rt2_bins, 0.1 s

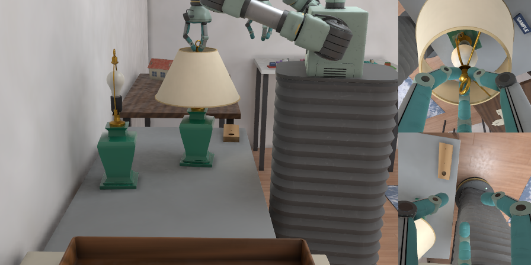R 285 -434 1171, 0 0 -100, -98 22 0, 56, tips 0 -36 146, 31 18 147, -31 18 147. L 493 -64 1167, 0 0 -100, 98 21 0, 12, tips 0 14 146, 12 -7 146, -12 -7 146. Base. Camera 172 1752 1421, 16 -94 -30, -98 -17 1

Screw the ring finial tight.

0 128 128 128 128 128 128 154 128 128 128 128 128 128 128 128 128 128 129 127 128 128 85 255 128 128 128 128 128 128 128 128 128 128 128 128
